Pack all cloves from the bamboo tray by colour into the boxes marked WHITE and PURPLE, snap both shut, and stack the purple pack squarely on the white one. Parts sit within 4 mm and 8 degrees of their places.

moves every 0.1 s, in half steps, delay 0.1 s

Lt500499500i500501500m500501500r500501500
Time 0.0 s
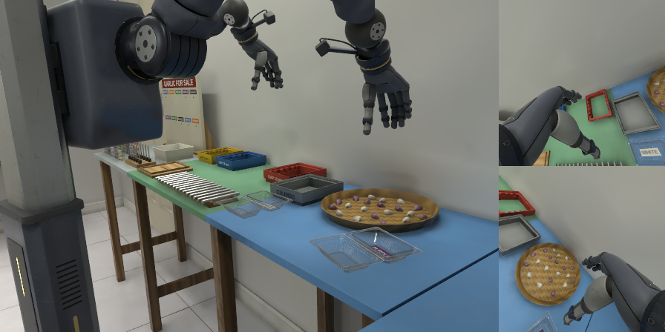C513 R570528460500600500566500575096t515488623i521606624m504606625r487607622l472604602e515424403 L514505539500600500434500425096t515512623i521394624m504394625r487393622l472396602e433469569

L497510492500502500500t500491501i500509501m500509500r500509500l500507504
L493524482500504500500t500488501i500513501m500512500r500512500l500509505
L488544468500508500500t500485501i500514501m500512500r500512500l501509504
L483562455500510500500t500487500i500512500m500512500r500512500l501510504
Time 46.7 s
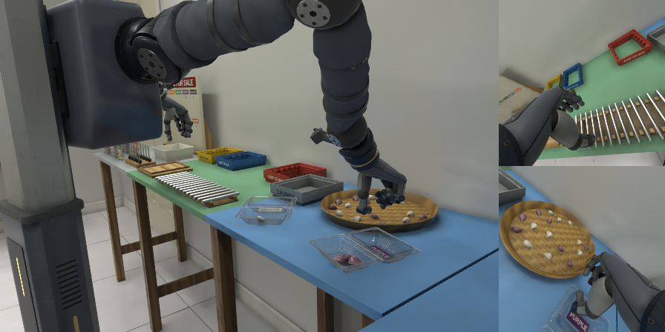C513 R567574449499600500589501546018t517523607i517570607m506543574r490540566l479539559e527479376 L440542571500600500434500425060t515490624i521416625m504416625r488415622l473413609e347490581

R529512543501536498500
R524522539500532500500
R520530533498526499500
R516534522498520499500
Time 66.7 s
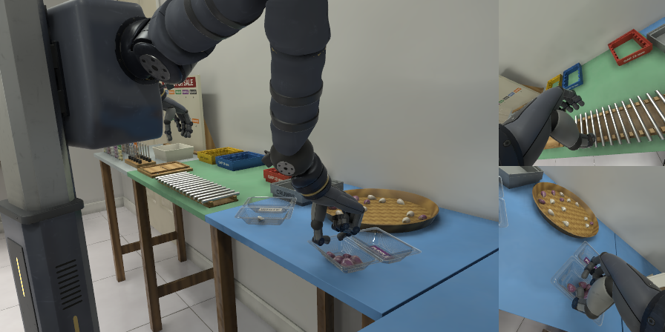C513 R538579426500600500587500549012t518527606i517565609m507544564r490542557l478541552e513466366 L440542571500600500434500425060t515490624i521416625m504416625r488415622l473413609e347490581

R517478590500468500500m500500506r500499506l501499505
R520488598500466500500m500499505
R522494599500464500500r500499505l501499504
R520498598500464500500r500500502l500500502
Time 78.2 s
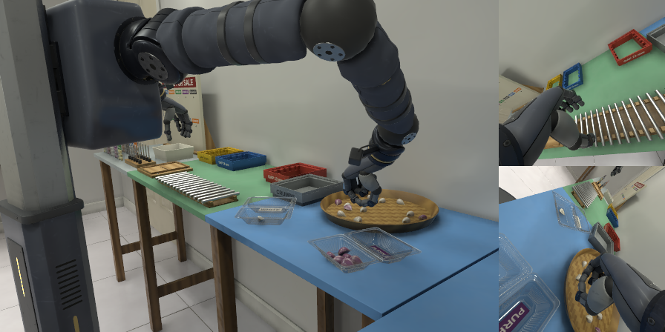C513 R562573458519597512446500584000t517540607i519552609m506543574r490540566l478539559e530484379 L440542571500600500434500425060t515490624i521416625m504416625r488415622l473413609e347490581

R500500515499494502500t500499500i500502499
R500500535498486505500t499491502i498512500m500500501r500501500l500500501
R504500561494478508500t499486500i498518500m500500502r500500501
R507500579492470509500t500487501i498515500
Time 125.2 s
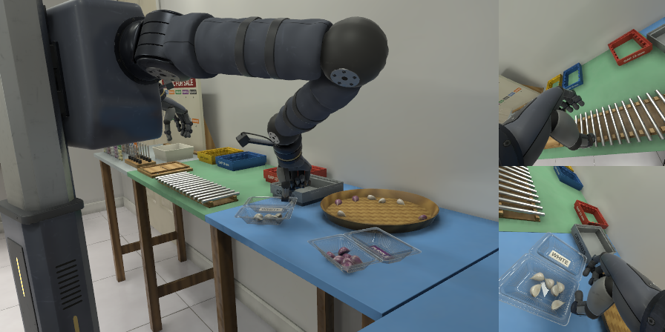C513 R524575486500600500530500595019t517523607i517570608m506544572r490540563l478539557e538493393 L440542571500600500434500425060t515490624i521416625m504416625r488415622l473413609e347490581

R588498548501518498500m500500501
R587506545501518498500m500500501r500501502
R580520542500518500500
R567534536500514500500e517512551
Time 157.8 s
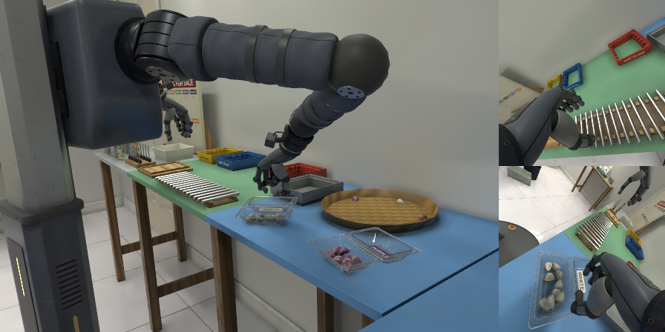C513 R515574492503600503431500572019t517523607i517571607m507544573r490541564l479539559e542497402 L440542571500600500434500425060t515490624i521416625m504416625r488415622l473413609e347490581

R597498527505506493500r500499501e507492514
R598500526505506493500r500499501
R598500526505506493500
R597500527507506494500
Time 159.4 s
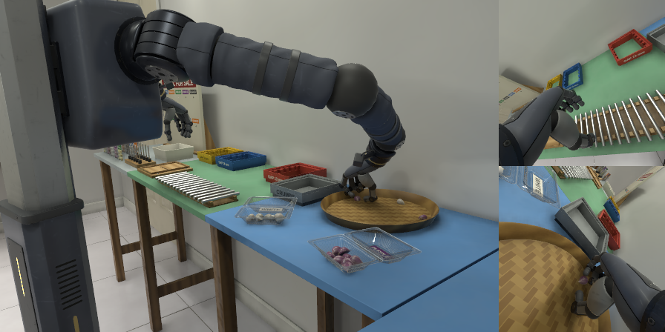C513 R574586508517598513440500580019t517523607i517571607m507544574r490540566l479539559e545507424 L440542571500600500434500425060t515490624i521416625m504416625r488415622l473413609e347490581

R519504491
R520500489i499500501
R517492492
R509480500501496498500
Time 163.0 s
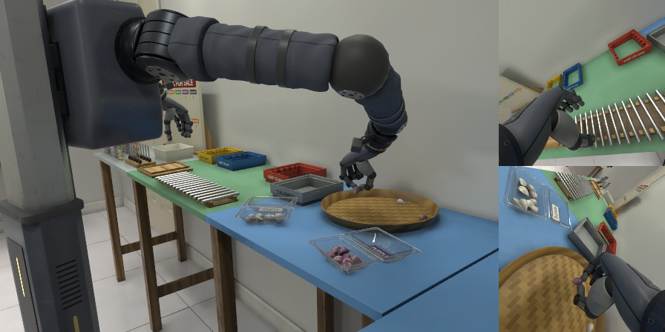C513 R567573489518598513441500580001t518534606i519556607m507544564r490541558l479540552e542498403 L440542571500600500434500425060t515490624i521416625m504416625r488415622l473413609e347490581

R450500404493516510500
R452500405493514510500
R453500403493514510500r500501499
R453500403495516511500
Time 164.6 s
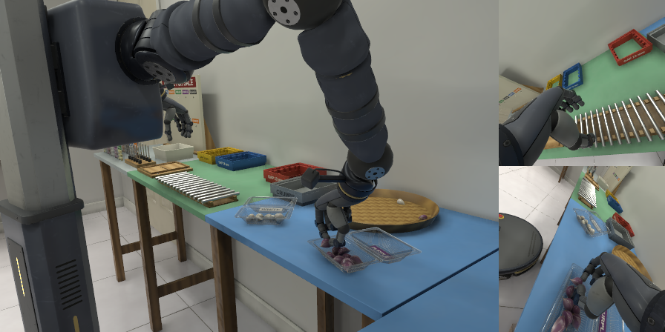C513 R537583431500600500469500595001t518534606i519556607m507545564r490542557l478541552e517475368 L440542571500600500434500425060t515490624i521416625m504416625r488415622l473413609e347490581

hold
Rt499503498i500497499
R500498500t500501500i500499500
R500496500t500499500i500501500
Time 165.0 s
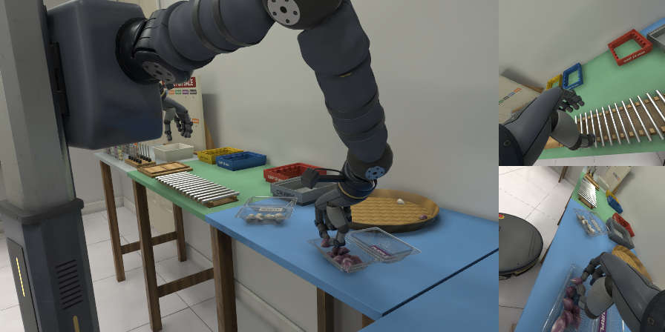C513 R537583431500600500469500595001t518534607i519556607m507545564r490542557l478541552e517475368 L440542571500600500434500425060t515490624i521416625m504416625r488415622l473413609e347490581

R500494500t501498500i500502500
R504480502500502500500t500496500i499504500
R510468507500504500500t500495501i499505500
R536464522500514500500t499490501i499512500m500499505r500498503l500499502
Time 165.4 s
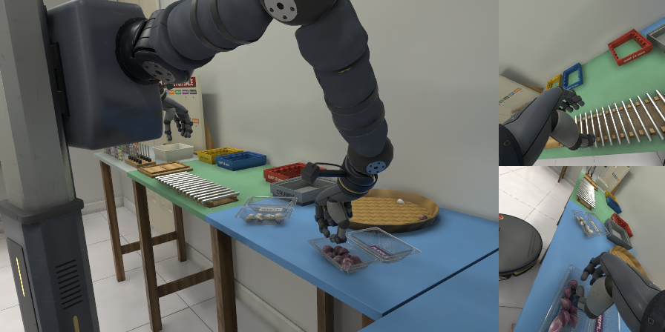C513 R538580431500600500470500595006t518531607i518559607m507545564r490542557l478541552e516474367 L440542571500600500434500425060t515490624i521416625m504416625r488415622l473413609e347490581

R564468539500522500500t499493500i499510500m500499507r500498506l501498506
R583478550500528500500i499507500m500499507r500499506
R590490553500530500500t499500499m499500505r500499503l500500503
R590496553500532500500r500500502l500500502
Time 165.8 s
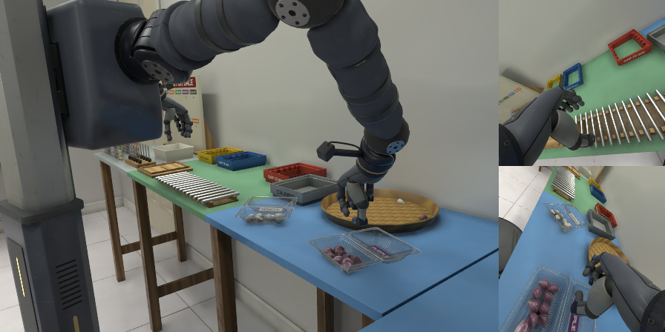C513 R552574439500600500487500599019t517523607i517570607m507543571r490540563l479539557e519474369 L440542571500600500434500425060t515490624i521416625m504416625r488415622l473413609e347490581

R590498555500532500500m500500502r500500502l500500502
R590498555501532498500r500500502
R590500555501532498500r500500502
R590500553501532498500
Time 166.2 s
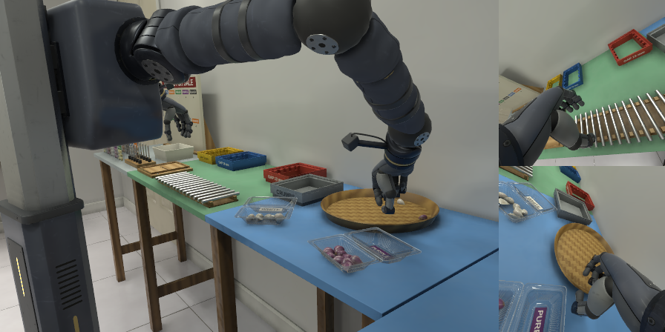C513 R572573451500600500511500599019t516523607i517570607m506543574r490540565l478539559e527482376 L440542571500600500434500425060t515490624i521416625m504416625r488415622l473413609e347490581

R590500553500530500500
R590504553498530499500
R588510554499532497500e536536562
R583520550501530498500e534532567
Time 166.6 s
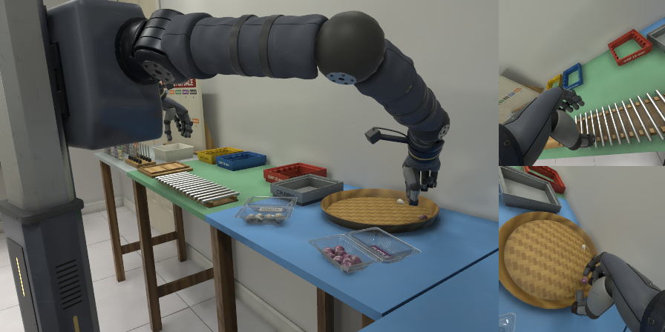C513 R592574463499600500534500594018t516523607i517570607m506543574r490540566l478539559e535492387 L440542571500600500434500425060t515490624i521416625m504416625r488415622l473413609e347490581

R575530544501526498500
R547544527499516497500
R523550512499508497500
R506542501
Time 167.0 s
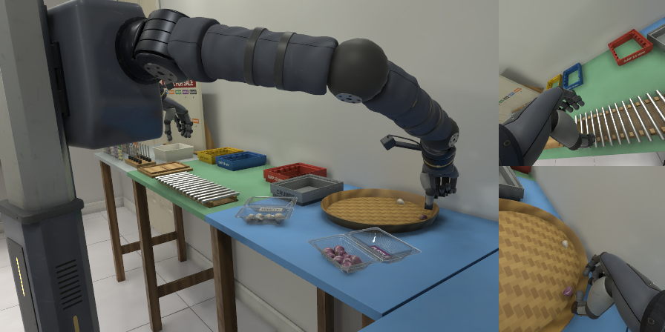C513 R605582471499600500548500587018t516523607i517570607m506543574r490540566l478539559e541499401 L440542571500600500434500425060t515490624i521416625m504416625r488415622l473413609e347490581

R500528500
R498518499
R495510502
R490508507
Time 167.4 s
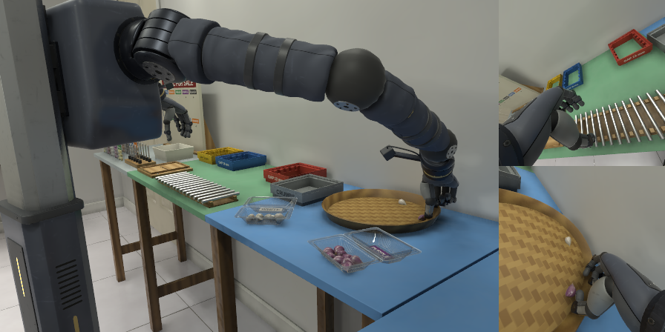C513 R605587472500600500549500587018t517524606i517570607m506543574r490540566l478539559e542503404 L440542571500600500434500425060t515490624i521416625m504416625r488415622l473413609e347490581

R485506513
R481506518
R479500519
R486482511
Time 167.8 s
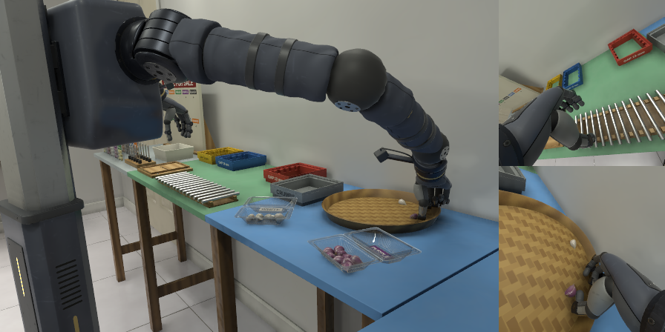C513 R602588475500600500549500587018t516523606i517570607m506543574r490540566l478539559e542503404 L440542571500600500434500425060t515490624i521416625m504416625r488415622l473413609e347490581

R497468503500496500500
R498472499499488497500
R495486498496480494500
R495496498497472492500
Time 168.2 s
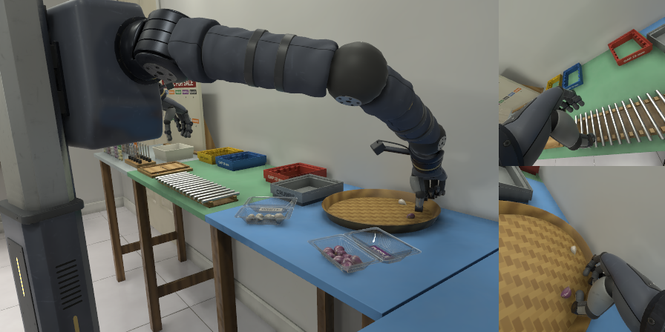C513 R601583476502600499544500590018t516523606i517570607m506543574r490540566l478539559e542500403 L440542571500600500434500425060t515490624i521416625m504416625r488415622l473413609e347490581

R492500499498468490500
R492500499496466489500
R493500497496466489500
R492502499499466488500
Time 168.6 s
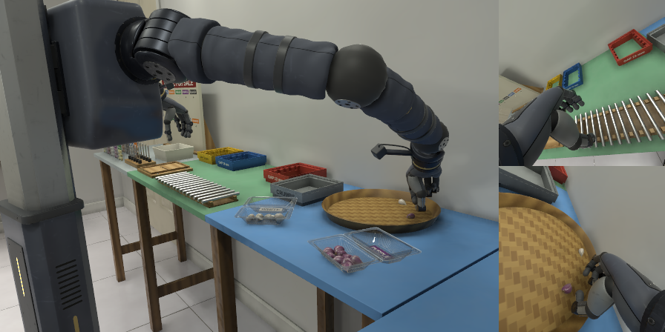C513 R600583475510599498521500598018t516523606i517570607m506543574r490540566l478539559e541501402 L440542571500600500434500425060t515490624i521416625m504416625r488415622l473413609e347490581

R490502498500464489500e500500500
R490500498500464489500
R493498497500466489500
R493502497500468489500
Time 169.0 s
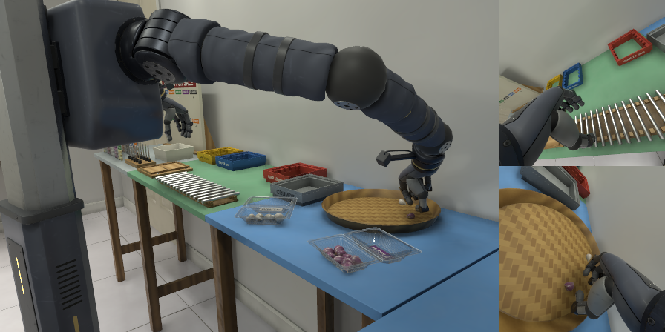C513 R598583475518598501494500600018t516523606i517570607m506543574r490540566l478539559e541502402 L440542571500600500434500425060t515490624i521416625m504416625r488415622l473413609e347490581

R495502498502470490500
R495502498501472492500
R495500498501474494500
R495500498502480495500
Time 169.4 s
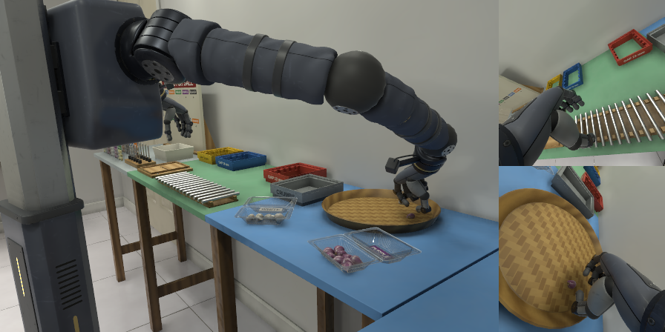C513 R597583474524597507472500596018t516523606i517570607m506543574r490540566l478539559e541504402 L440542571500600500434500425060t515490624i521416625m504416625r488415622l473413609e347490581

R495500498502484495500
R497500497502488496500
R501500498501492498500
R500502500
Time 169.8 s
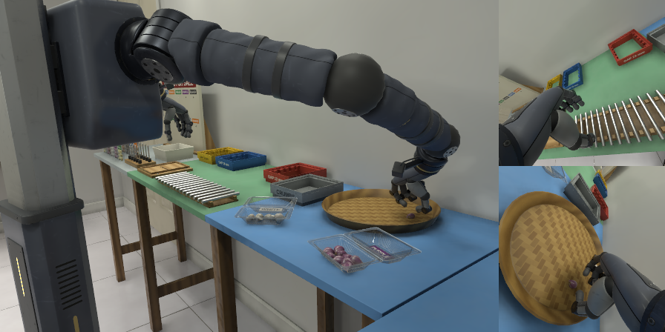C513 R596583474526596512461500592018t516523606i517570607m506543574r490540566l478539559e540504402 L440542571500600500434500425060t515490624i521416625m504416625r488415622l473413609e347490581

R500500500500498500500
hold
hold
hold
R497514497497500507500t501505500i501495500
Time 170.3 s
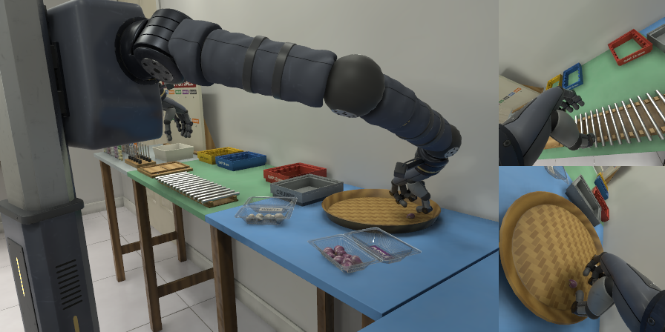C513 R596583474526596512460500592018t516523606i517570607m506543574r490540566l478539559e541505403 L440542571500600500434500425060t515490624i521416625m504416625r488415622l473413609e347490581

R496528494494500515500
R498528495495500511500i501495500
R499520497498500505500t500502500i500495500
Ri500495500
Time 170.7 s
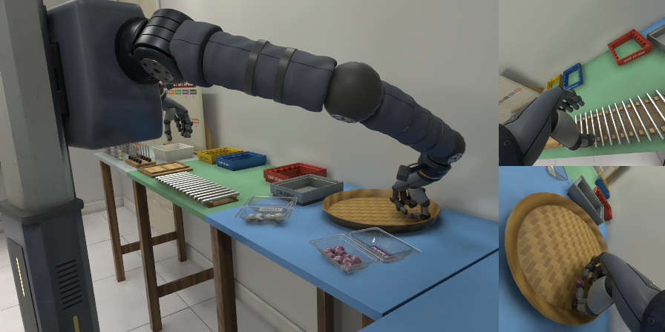C513 R596588473520598509460499591012t517528606i518565608m506543574r490540566l478539559e541508406 L440542571500600500434500425060t515490624i521416625m504416625r488415622l473413609e347490581

Rt500502500i500496501
Rt500503500i500496501
Rt500504500i500496501
R501506498498500499500t500501500i500500501
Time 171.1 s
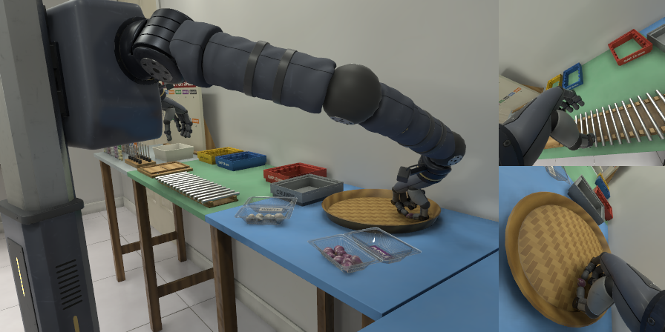C513 R595588473519598509460499592007t517530606i518560607m506543574r490540566l478539559e541508407 L440542571500600500434500425060t515490624i521416625m504416625r488415622l473413609e347490581

Rt500501499i500498499m500500499r500500499
Rt501503498i501497498m500500497r500500497l500500497
R502504496l501500497
R502496496t500503499i500496499m500500497r500500497
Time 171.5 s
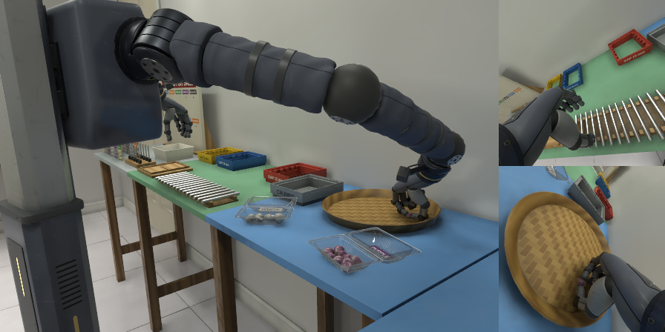C513 R595588473519598509460500592005t518531606i518560607m507543573r490540565l478540558e541508407 L440542571500600500434500425060t515490624i521416625m504416625r488415622l473413609e347490581

R499486497m500500497r500500497l501501498
R497466497i501495498m500500497l500500498
R493448490500502500500t499500500i501497499m500500497r500501497l500500498
R472444468498504504500l500501499
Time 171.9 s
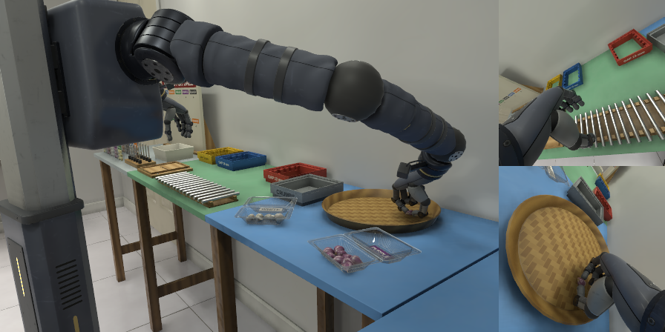C513 R595585473519598508460500592004t518533606i518560608m507544569r490540561l479540555e541506405 L440542571500600500434500425060t515490624i521416625m504416625r488415622l473413609e347490581

R453452442498508505500r500502499l500501500
R441466426497510507500t501502499i500498499m500500501
R432480420498512510500i500498500r500500501
R431492419498512510500t500504501i500496501m500500507r500499507l500498505
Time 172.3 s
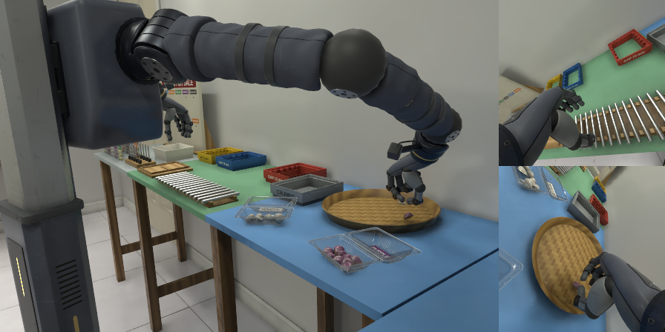C513 R584574459516599505466500594002t518534605i519557607m507543567r490542559l478541554e534491386 L440542571500600500434500425060t515490624i521416625m504416625r488415622l473413609e347490581

R432498420498510510500t500504501
R433500418498510510500i500496500
R433500418499512508500t500503500i500497500e459442458
R446500435499510506500e464460467
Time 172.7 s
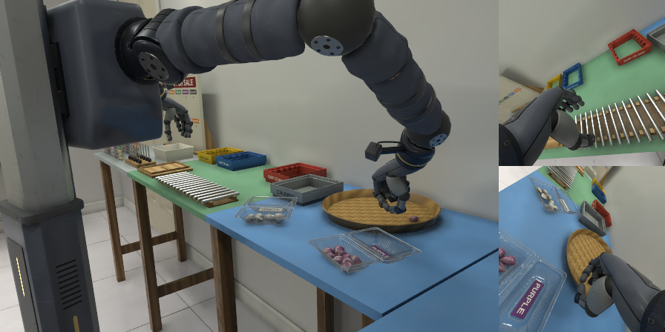C513 R571573444510599503473500596000t518537606i519553608m507543573r490540566l478539559e528480377 L440542571500600500434500425060t515490624i521416625m504416625r488415622l473413609e347490581

R472500468t500504500
R494502493499500502500t500504500
Rt500500499i500499499
Rt500502498i501496498m500500499r500500498l501500499
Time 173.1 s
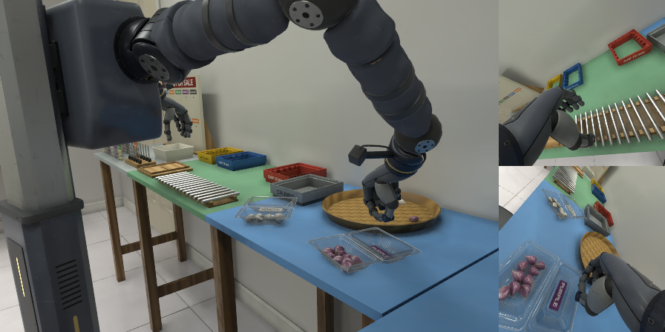C513 R563573435507600502477499597000t518540607i519552609m507543574r490541566l478539559e523475373 L440542571500600500434500425060t515490624i521416625m504416625r488415622l473413609e347490581

Rm500500497r500500497l501501498
Rl501500498
R509498510500504500500t500499500i500501499l500500499
R524498524499512502500t500493501i499510500m500500501r500500501l500500501
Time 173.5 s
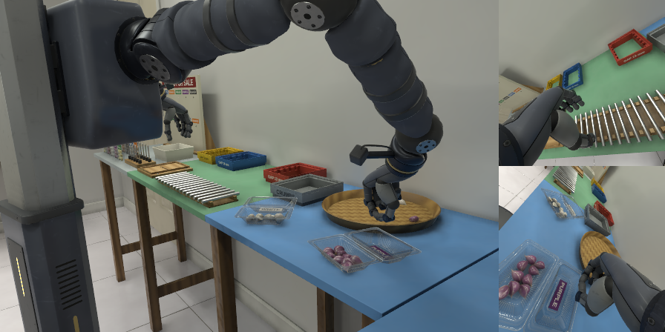C513 R564574435507600502477500597000t517540606i520551608m507543571r490541564l479539557e523475373 L440542571500600500434500425060t515490624i521416625m504416625r488415622l473413609e347490581

R542500543498520504500t499486501i497517500m499500502r500500502l500500502
R559500559500526504500t500486501i498517500
R570500570500532504500t500490501m500500502r500500501
R574500574498534504500t500496499l500500501
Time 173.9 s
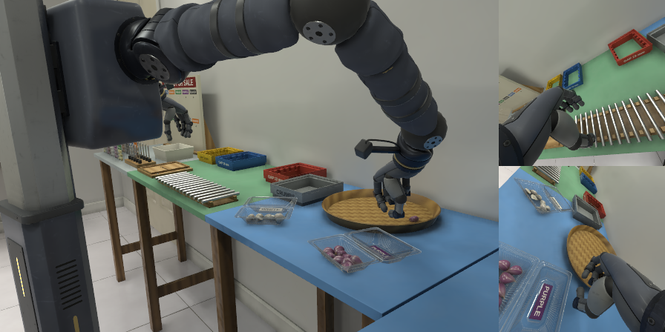C513 R572573444505600501491500600013t517527607i517567608m506543573r490540565l479539559e527480377 L440542571500600500434500425060t515490624i521416625m504416625r488415622l473413609e347490581

R574504574501534503500
R573510573501534503500
R562524562501528503500
R547534547499522502500
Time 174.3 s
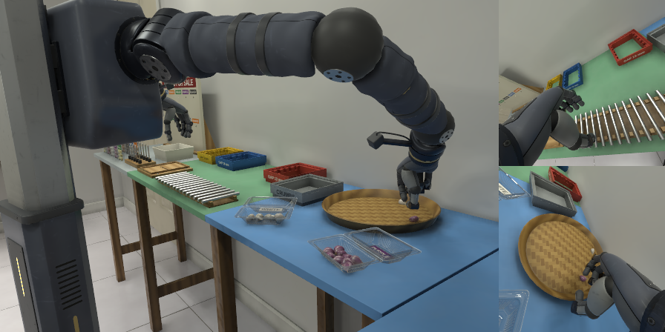C513 R588575460501600500517500599019t517524606i517571607m506543574r490540566l479539560e535492387 L440542571500600500434500425060t515490624i521416625m504416625r488415622l473413609e347490581

R529536528500514500500
R512530512
R503520503501502498500
R499510502
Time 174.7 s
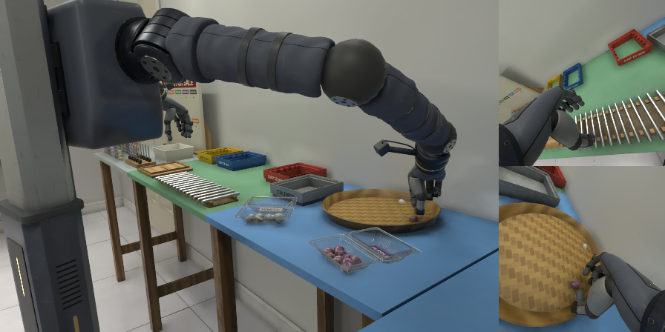C513 R595582467500600500527500596019t517524606i517571607m506543574r490540566l479539560e538500395 L440542571500600500434500425060t515490624i521416625m504416625r488415622l473413609e347490581

hold
hold
hold
R501514498t500501500i500499500
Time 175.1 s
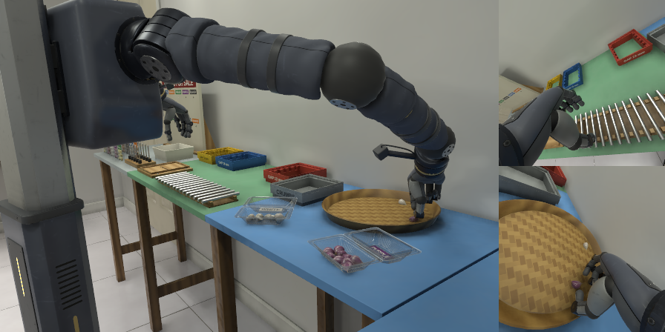C513 R595583467500600500528500596019t517524606i517571607m506543574r490540566l479539560e538501395 L440542571500600500434500425060t515490624i521416625m504416625r488415622l473413609e347490581

R503526499t500505500i500495500
R503526499
R502520501i500495500
Ri501495500
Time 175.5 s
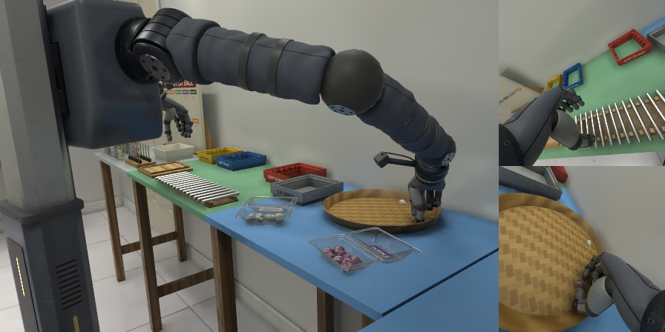C513 R596588467500600500528500596012t517528606i517566608m506543574r490540566l479539560e538503397 L440542571500600500434500425060t515490624i521416625m504416625r488415622l473413609e347490581

Rt500501500i500495500
Rt500502500
Rt500503500i500496500
Rt500504500i500496500
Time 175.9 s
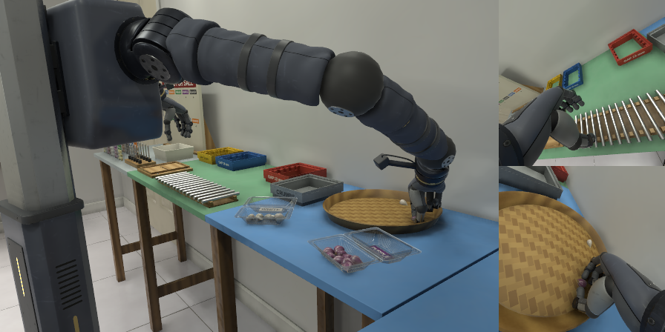C513 R596588467500600500528499596007t517530606i518561607m506543574r490540566l479539560e538504397 L440542571500600500434500425060t515490624i521416625m504416625r488415622l473413609e347490581

Rt500502500i500498500
Rt500501499l500500499
Rt501502498i501496498m500500497r500500497l500500497
R500496500l501500497
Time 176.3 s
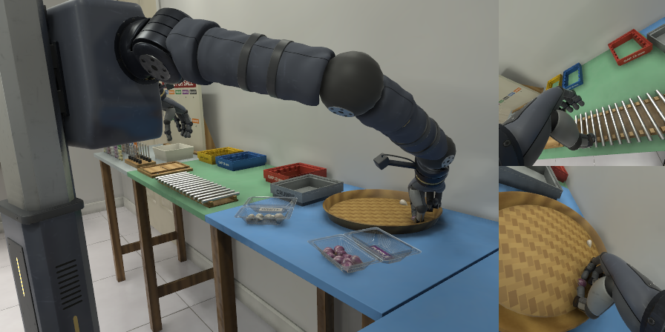C513 R596588467500600501528499596005t517532606i518561608m506543574r490540565l479539559e538504397 L440542571500600500434500425060t515490624i521416625m504416625r488415622l473413609e347490581

R499484497t500503499i501495498m500500497r500500497
R499464497500502500500m500500497r500500497l501501498
R494450493497504501500t499503500m500500497l500500498
R477446479495514502500i500497499m500500497r500500497l500500498
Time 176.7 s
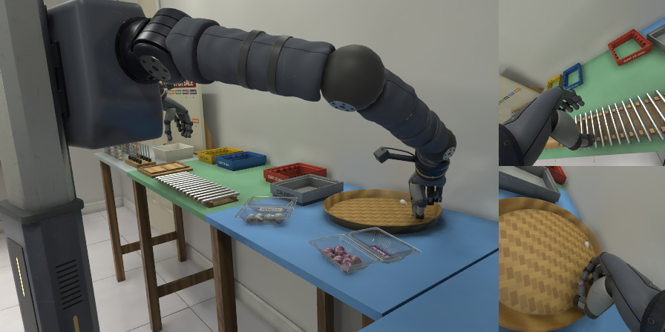C513 R596583466500600500529500596003t518533605i519558607m507543569r491540561l479540556e538502396 L440542571500600500434500425060t515490624i521416625m504416625r488415622l473413609e347490581

R460450461492526503500t500503499m500500497l500500498
R453462449489532504500i501496498m500500497r499501497l500501498
R450478445490534507500i501495498m500500497l500501498
R447492446492536508500
